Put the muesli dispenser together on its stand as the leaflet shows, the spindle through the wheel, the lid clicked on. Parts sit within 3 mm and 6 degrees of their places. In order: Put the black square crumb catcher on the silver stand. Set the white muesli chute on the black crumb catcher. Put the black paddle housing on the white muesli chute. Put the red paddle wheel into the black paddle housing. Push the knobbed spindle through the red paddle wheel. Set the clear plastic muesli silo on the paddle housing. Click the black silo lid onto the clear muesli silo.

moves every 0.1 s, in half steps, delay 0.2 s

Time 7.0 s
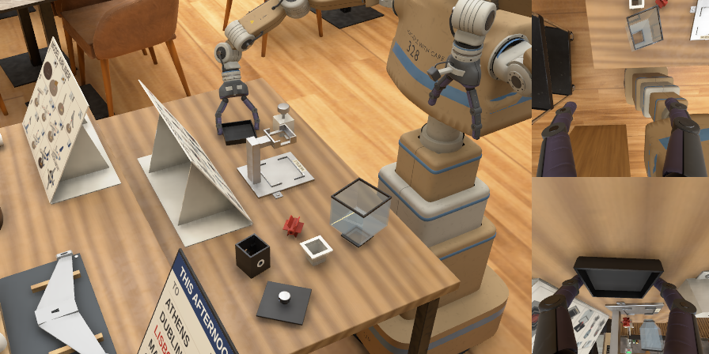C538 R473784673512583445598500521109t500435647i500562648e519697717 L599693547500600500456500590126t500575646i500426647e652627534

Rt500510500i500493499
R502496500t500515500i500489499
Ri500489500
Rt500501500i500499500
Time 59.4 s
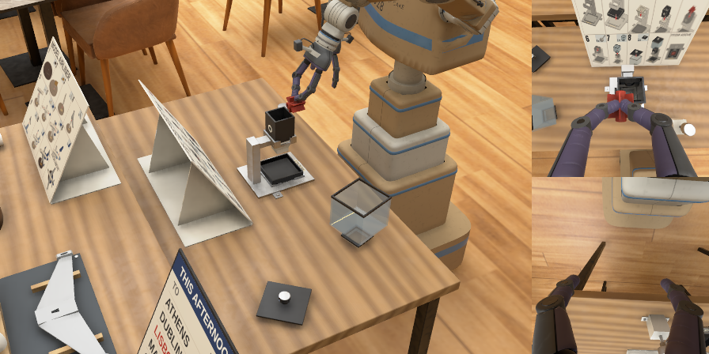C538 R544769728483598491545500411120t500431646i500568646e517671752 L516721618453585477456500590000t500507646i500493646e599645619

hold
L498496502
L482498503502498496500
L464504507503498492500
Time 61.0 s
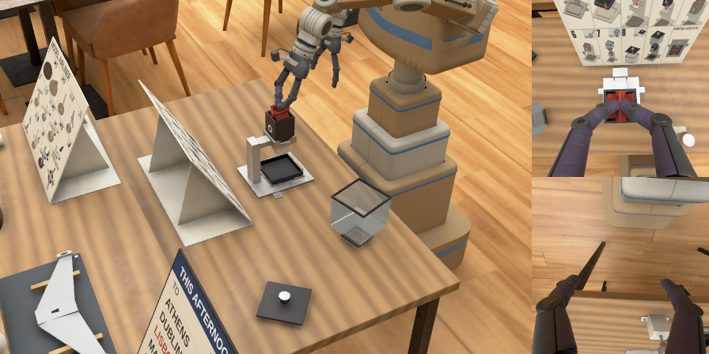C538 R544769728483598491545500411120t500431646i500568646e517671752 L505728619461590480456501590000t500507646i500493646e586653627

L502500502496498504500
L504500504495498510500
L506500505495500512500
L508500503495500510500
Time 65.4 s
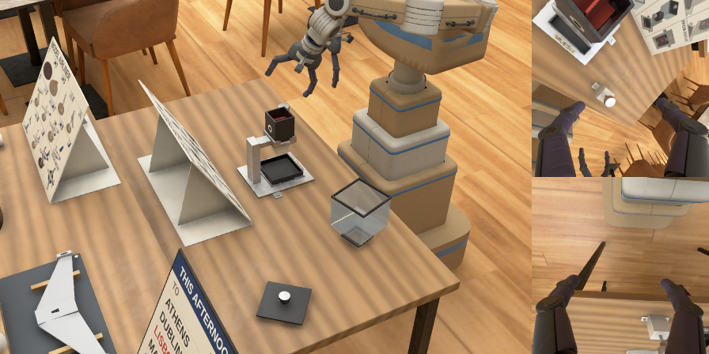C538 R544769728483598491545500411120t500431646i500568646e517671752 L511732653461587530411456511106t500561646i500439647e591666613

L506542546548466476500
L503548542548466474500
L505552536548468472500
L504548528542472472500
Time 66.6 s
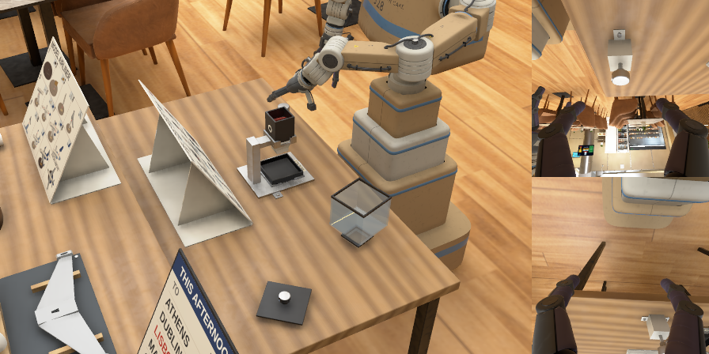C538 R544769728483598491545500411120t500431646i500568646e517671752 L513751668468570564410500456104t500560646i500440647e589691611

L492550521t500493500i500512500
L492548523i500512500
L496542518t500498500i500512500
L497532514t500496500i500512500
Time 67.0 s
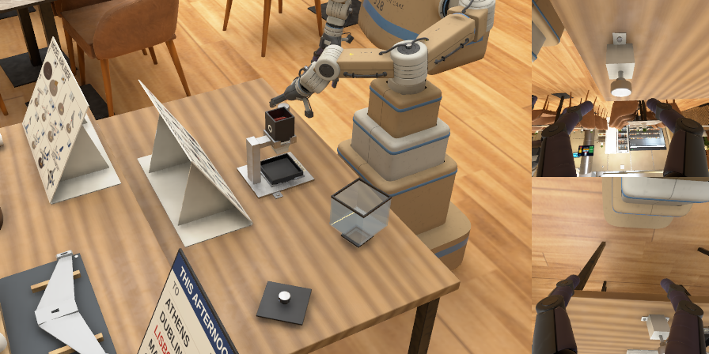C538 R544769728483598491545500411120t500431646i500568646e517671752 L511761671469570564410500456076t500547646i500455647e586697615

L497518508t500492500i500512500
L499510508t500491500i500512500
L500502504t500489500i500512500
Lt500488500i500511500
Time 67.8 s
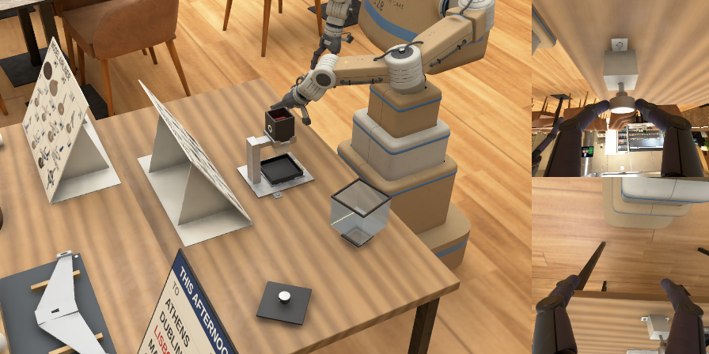C538 R544769728483598491545500411120t500431646i500568646e517671752 L510766673468570564410500456034t500527646i500476647e585700618

Lt500483493i500534485
Lt500480492i500532484
L502494502t500478492i500532485
L502478502
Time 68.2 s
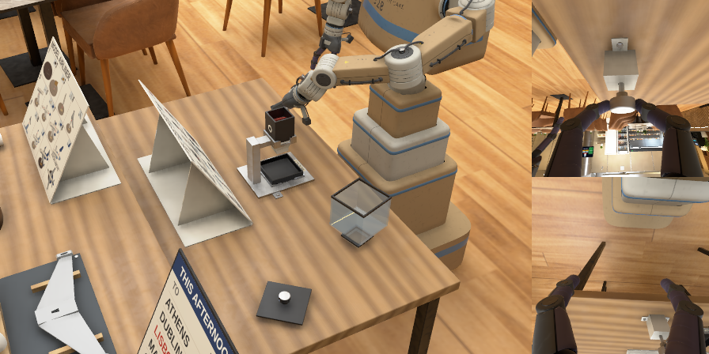C538 R544769728483598491545500411120t500431646i500568646e517671752 L510766673469571564410500456031t500527646i500480646e585700618

L502456502t500478492
L502440502
L504434500498502502500
L510436495489508509500
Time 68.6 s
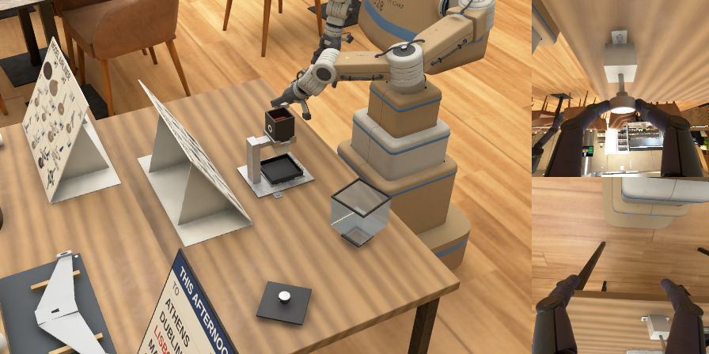C538 R544769728483598491545500411120t500431646i500568646e517671752 L510759673468571563411500455030t500527646i500480646e586696616

L519446488475514518500e512450481
L531460481462522527500e522446476
L540474475453528534500
L544482472449530534500
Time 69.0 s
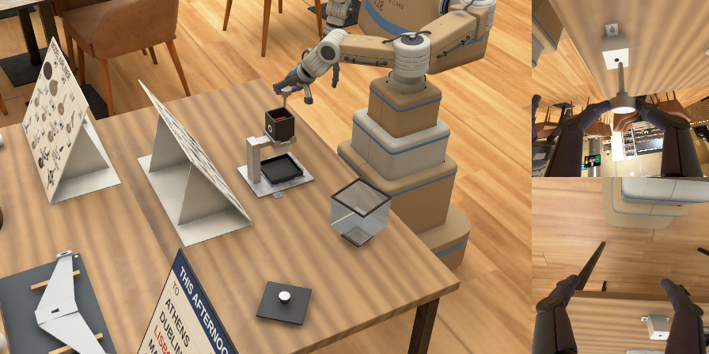C538 R544769728483598491545500411120t500431646i500568646e517671752 L513748670464576554408481466030t500527646i500480646e589686611

L546486472446532531500
L544486470444534527500
L544488470444534525500
L542490468444534523500
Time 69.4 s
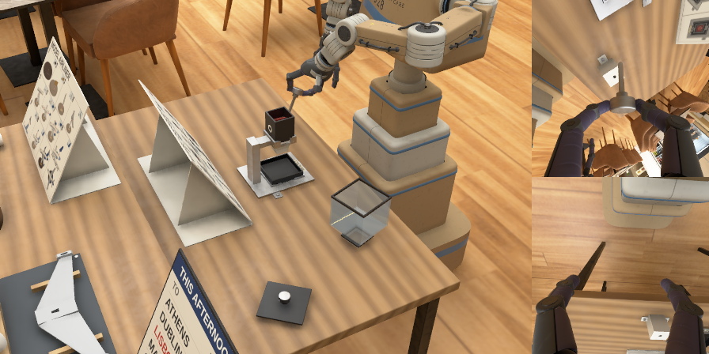C538 R544769728483598491545500411120t500431646i500568646e517671752 L522746663455584532412453501030t500527646i500480646e595678607

L539492467443532519500
L537494465443532517500
L535494465441534515500e493466517
L531496461441532511500e486464525
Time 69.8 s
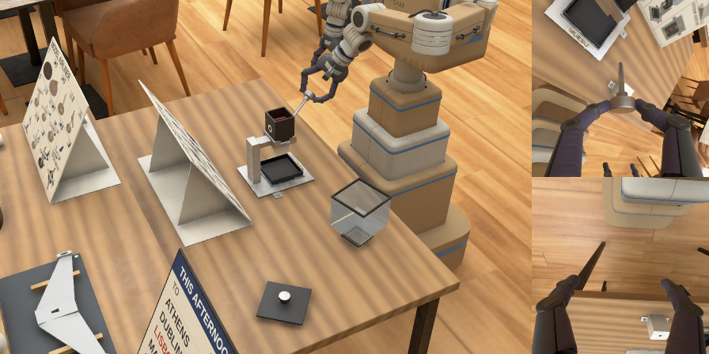C538 R544769728483598491545500411120t500431646i500568646e517671752 L530744655447584508426449543030t500527646i500480646e597670606

L525498458438530507500e478474528
L512500455438530505500e471478535
L502504456438530503500e466472545
L493504460444524501500e462478549
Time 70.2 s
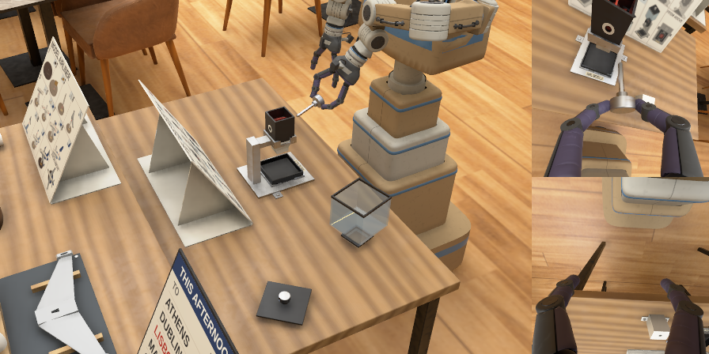C538 R544769728483598491545500411120t500431646i500568646e517671753 L535744644440579485444472578030t500527646i500480646e593664612

L486502471454518500500e462486549
L489500485472510498500e475492532
Le489500513
hold
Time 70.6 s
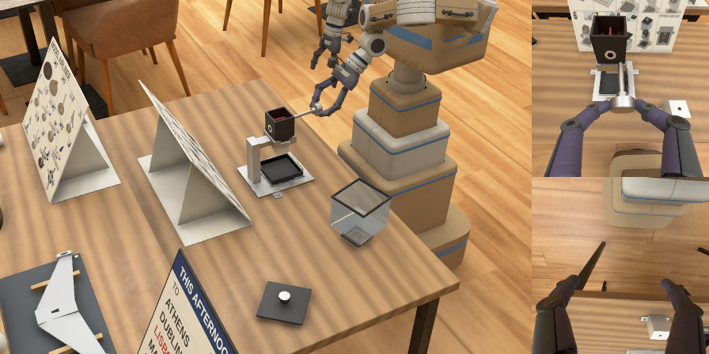C538 R544769728483598491545500411120t500431646i500568646e517671752 L532745637437571469456499590030t500527646i500480646e587660621

hold
L502496502
L502496498
L501496492
L501498490500502502500
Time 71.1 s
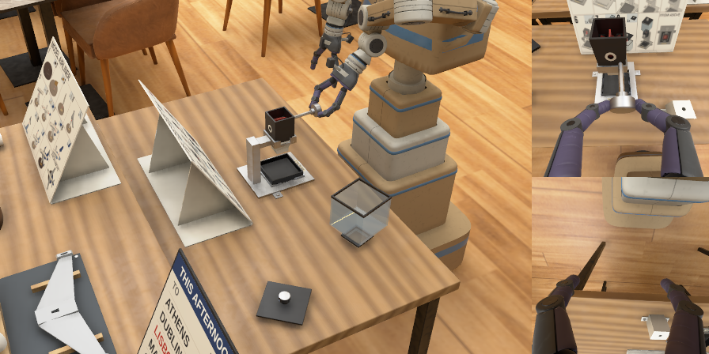C538 R544769728483598491545500411120t500431646i500568646e517671752 L532745637437571469456500590030t500527646i500480646e587660621

L503498490
L503498490
L501496492
L501496492498502500500
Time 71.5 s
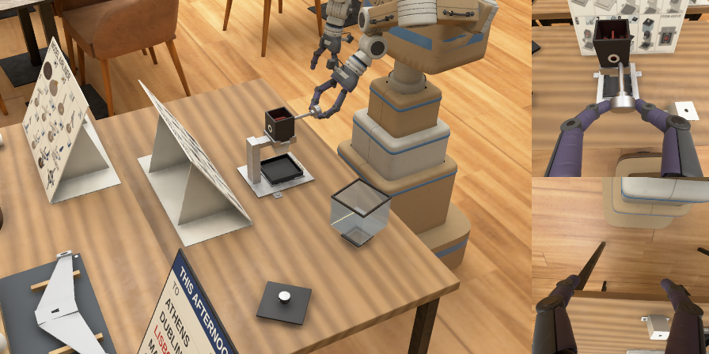C538 R544769728483598491545500411120t500431646i500568646e517671752 L532745635436571470457500590030t500527646i500480646e589661617

L501496490
L501496490
L499496492
L496496496
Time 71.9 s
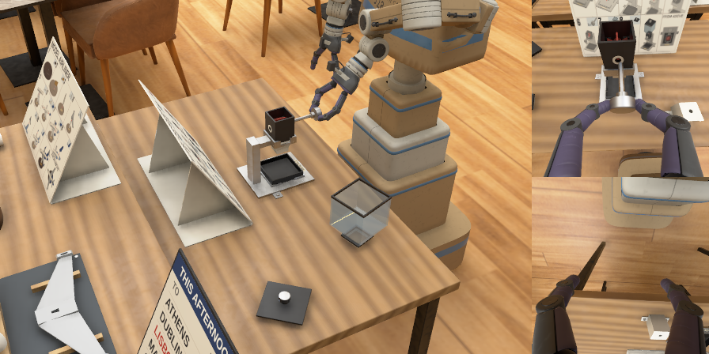C538 R544769728483598491545500411120t500431646i500568646e517671752 L532745632436570469457500590030t500527646i500480646e591662614

L492496499
L490496499
L490498497
L492498497
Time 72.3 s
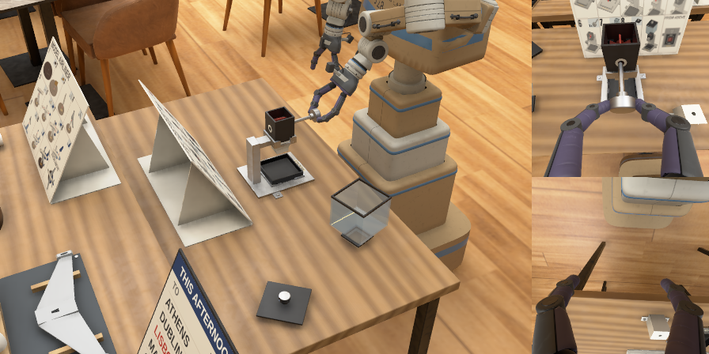C538 R544769728483598491545500411120t500431646i500568646e517671752 L531745631436570470457500590030t500527646i500480646e592662613

L492496499
L492496499
L492496497
L494496499
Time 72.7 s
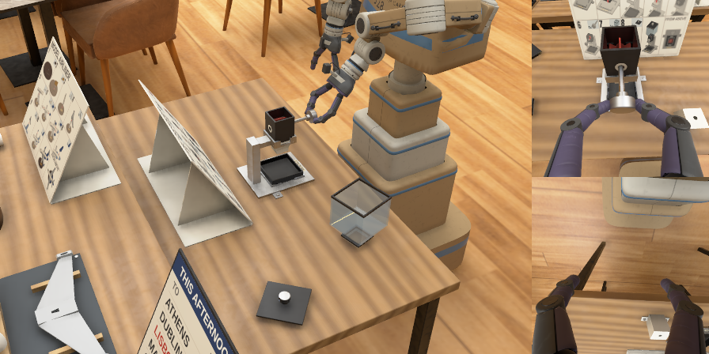C538 R544769728483598491545500411120t500431646i500568646e517671752 L528745630436570470457500590030t500527646i500480646e593663613

L498496500
hold
L502498502
hold
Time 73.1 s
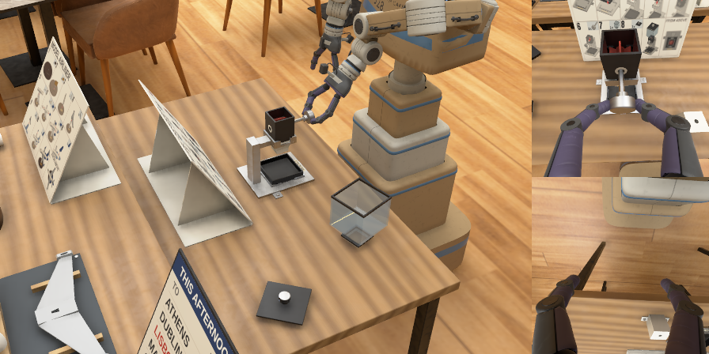C538 R544769728483598491545500411120t500431646i500568646e517671752 L527745629436571470457500590030t500527646i500480646e593663612

L500498502506502503500
L496498498519502508500
L491498493529500514500
L489498491534500517500e569538442
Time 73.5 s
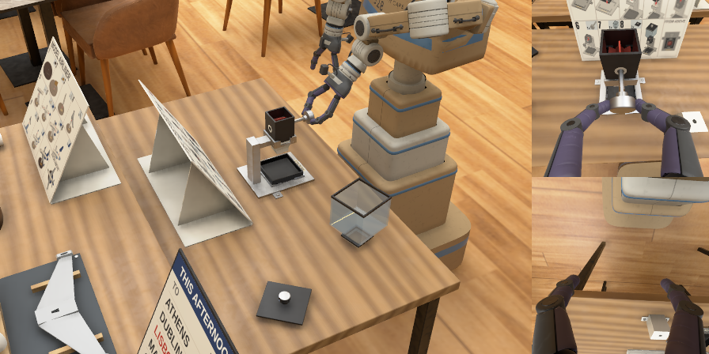C538 R544769728483598491545500411120t500431646i500568646e517671752 L526746629434571474458494591030t500527646i500480646e597665608

L487498493534500517500
L487496493534500517500
L487496491534500519500
L483496489536500519500
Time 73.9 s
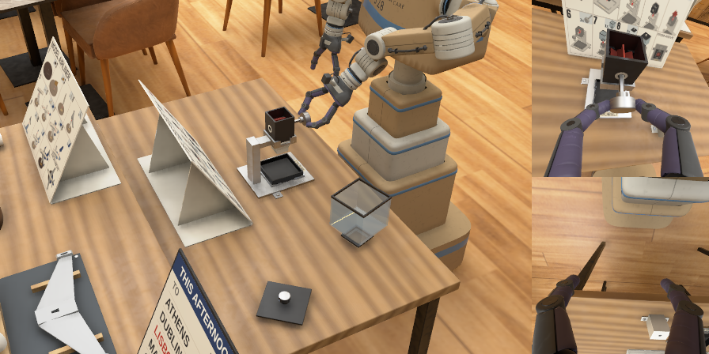C538 R544769728483598491545500411120t500431646i500568646e517671753 L524746627427568489459471586030t500527646i500480646e607671600

L483500489536502517500
L487498491534502519500
L489496493525500516500
L490494495504500504500
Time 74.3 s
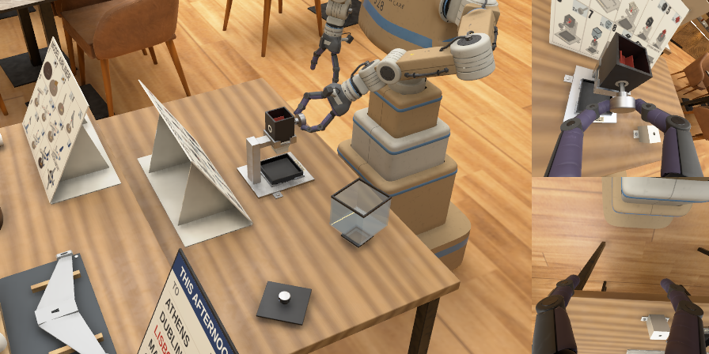C538 R544769728483598491545500411120t500431646i500568646e517671753 L520746625419558507465442574030t500527646i500480646e622683593

L490494497488500495500
L488494499479500492500
L490494501481500492500
hold
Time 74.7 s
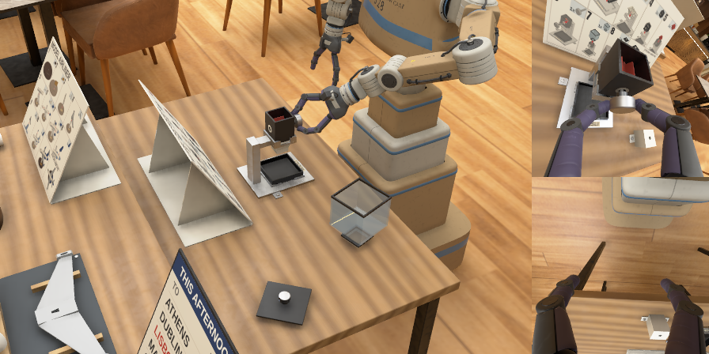C538 R544769728483598491545500411120t500431646i500568646e517671753 L517746624419559505465446576030t500527646i500480646e619682593

hold
L502496502
hold
hold
L500496502t500488496i500518493
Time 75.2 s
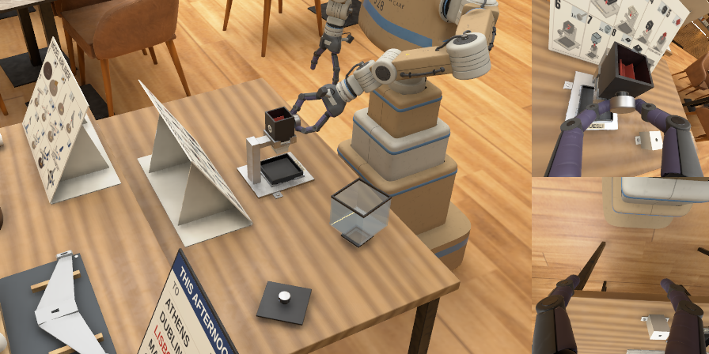C538 R544769728483598491545500411120t500431646i500568646e517671752 L517746624420561502464450579030t500527646i500480646e617680594

Lt500499500i500502500
Lt500502500i500498500
L500496502t500504500i500496500
Lt500509500i500488500
Lt500515500i500480500
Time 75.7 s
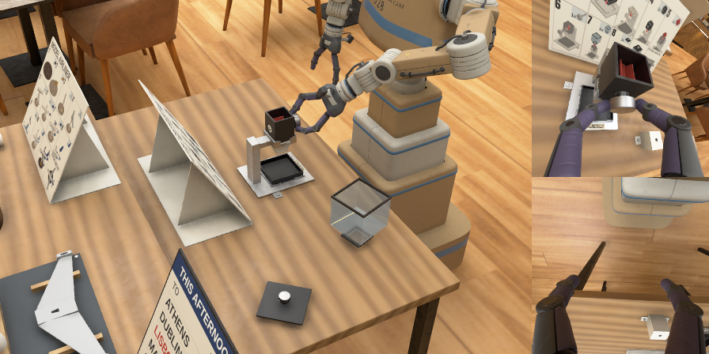C538 R544769728483598491545500411120t500431646i500568646e517671753 L517746623420561502464450579036t500530646i500477647e617680594

Lt500509500i500485500
Lt500503500
L504494504t500503500i500493500
L516484503t500515500i500483500
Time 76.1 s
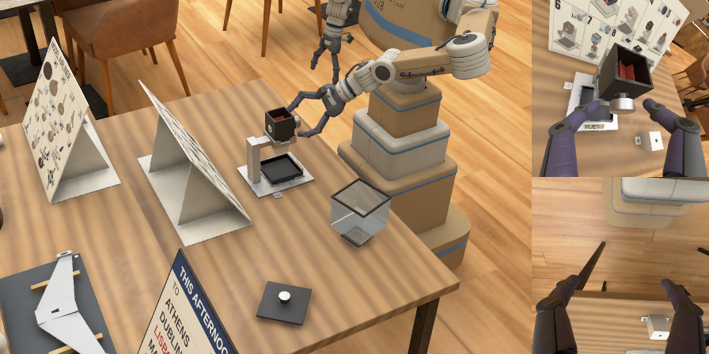C538 R544769728483598491545500411120t500431646i500568646e517671753 L517746623420561502464450579064t500541646i500461647e617680594

L532474497t500527500i500472500
L545468482496496496500t500530500i500470500
L553468463493494491500t500520500i500479499e542472493
L553472441491494487500e546472494
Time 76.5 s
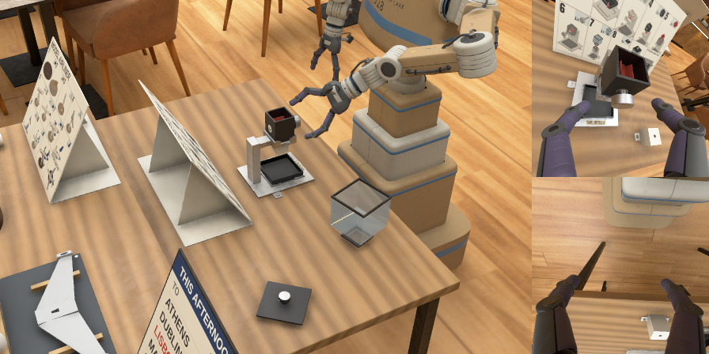C538 R544769728483598491545500411120t500431646i500568646e517671752 L523742622421561501463451579113t500566647i500436648e623678593

L550482426489492485500e544476496
L547486416487490483500
L547486414485490483500
L545488414485492483500
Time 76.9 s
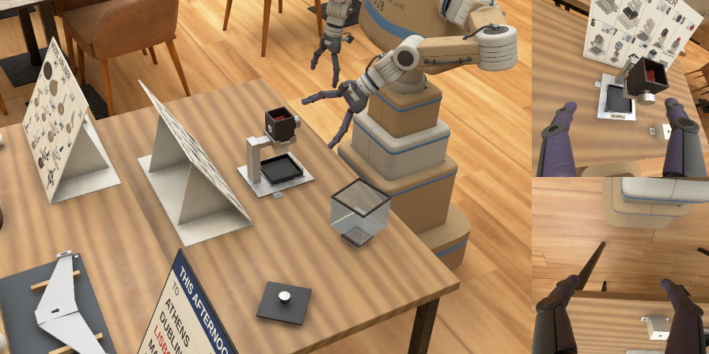C538 R544769728483598491545500411120t500431646i500568646e517671753 L534738606428568491454461580126t500575646i500426647e634673592

L543490412487490483500
L543492410487490483500
L543494412485490485500
L541496412485490485500
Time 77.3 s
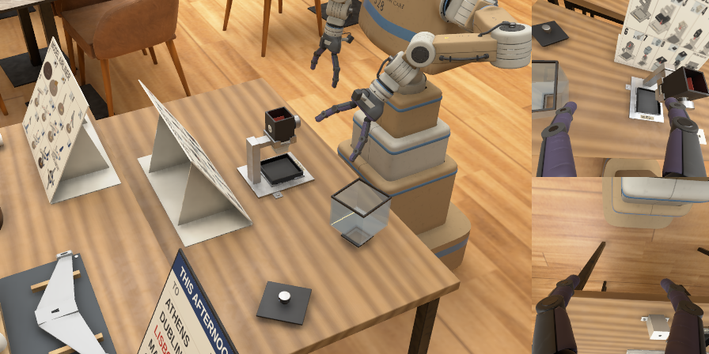C538 R544769728483598491545500411120t500431646i500568646e517671753 L543737586437575480445475580126t500575646i500426647e641672591

L541496412485490485500e504492502
L541500412485490485500e500490502
L539504416485488487500
L536510427485490487500
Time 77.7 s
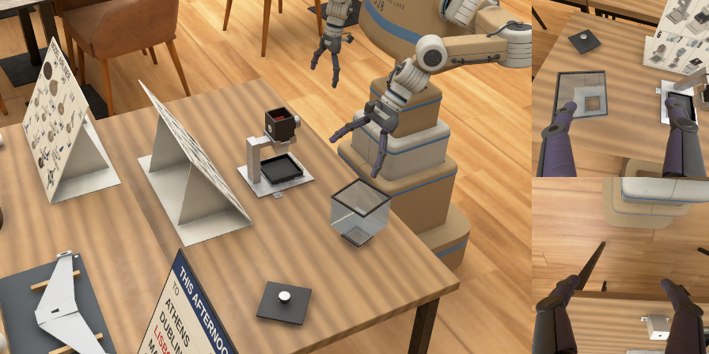C538 R544769728483598491545500411120t500431646i500568646e517671753 L552737567447578468438489578126t500575646i500426647e643672592

L528514446489492489500e490516497
L516506471494496495500e492514497
hold
hold
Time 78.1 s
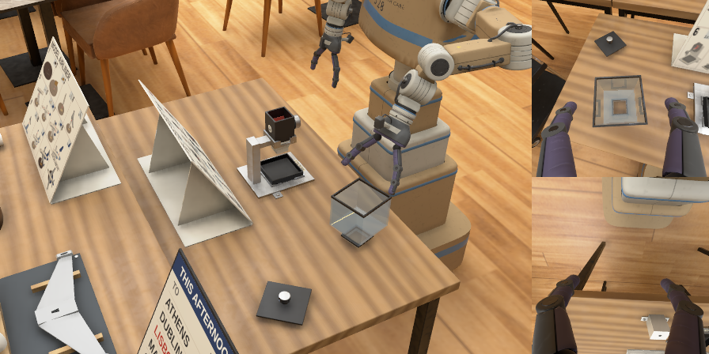C538 R544769728483598491545500411120t500431646i500568646e517671753 L558740554454579460434500575126t500575646i500426647e643674591

hold
hold
L500500502t500499500i500501500
L496518500t500497501i500505502
L492538497500498500500t500488503i500519505
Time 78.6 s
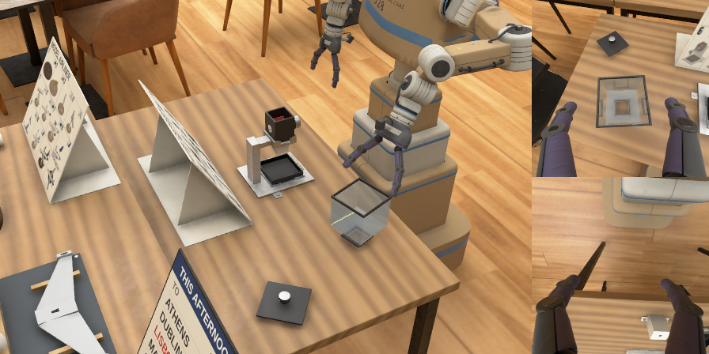C538 R544769728483598491545500411120t500431646i500568646e517671753 L558740554454579459434500575126t500575646i500426647e643674591

L490548495t500496501i500504502
L490546495t500488503i500519504
L492538495t500503497i500493496
L494526497t500496501i500507501
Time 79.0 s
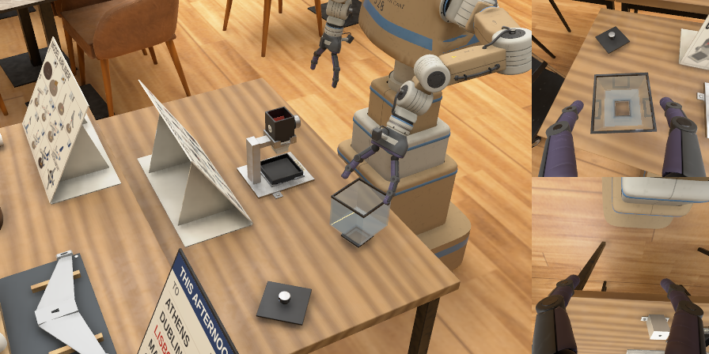C538 R544769728483598491545500411120t500431646i500568646e517671753 L556749552455579459433500574114t500567648i500437650e639677591

L496516500t500485502i500522501
L498508500t500504498i500493497
L500502502i500487496
Lt500510496i500485495
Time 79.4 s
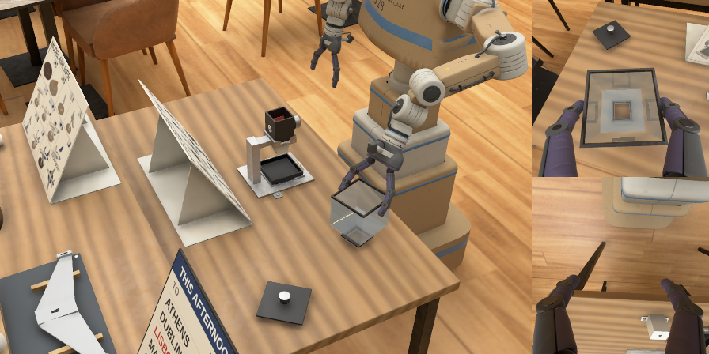C538 R544769728483598491545500411120t500431646i500568646e517671753 L554755551455579459433500574101t500561649i500444651e637679591

Lt500505498i500492497
Lt500501500i500498499
hold
hold
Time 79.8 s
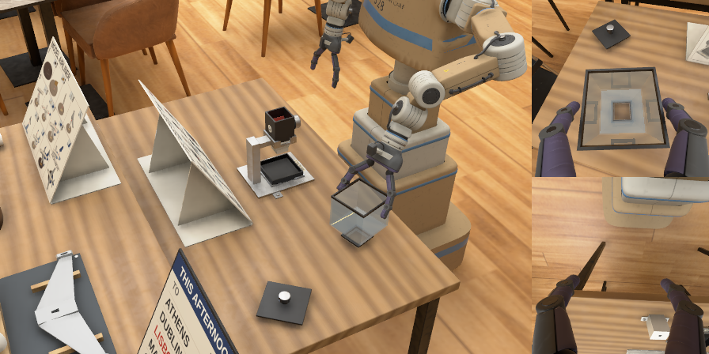C538 R544769728483598491545500411120t500431646i500568646e517671753 L554755551455579459433500574124t500571645i500430646e637679591

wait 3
L500494504t500487500i500513500
hold
Lt500489500i500513500
Lt500498500i500505500
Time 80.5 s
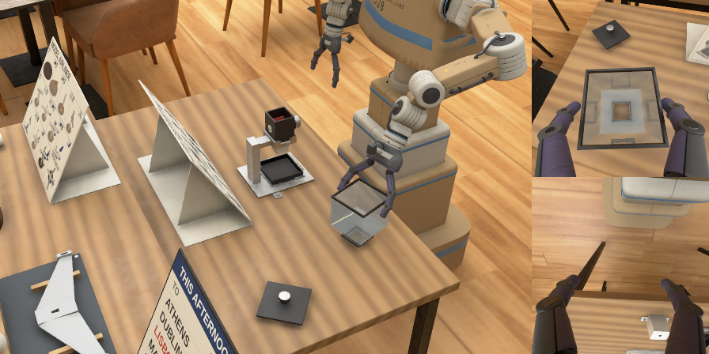C538 R544769728483598491545500411120t500431646i500568646e517671753 L554755551455579459433500574104t500561646i500440646e637679591

Lt500501501i500509501
Lt500488503i500526501
L502496502t500475502i500541497
Lt500470501i500543496
